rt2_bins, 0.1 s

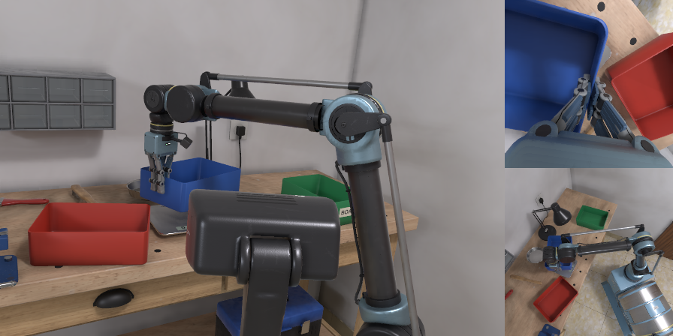R 441 672 132, -1 0 -100, -94 34 0, 3. Camera -620 128 540, 93 24 -27, 27 -96 9

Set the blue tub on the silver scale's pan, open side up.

0 125 136 124 128 129 122 255
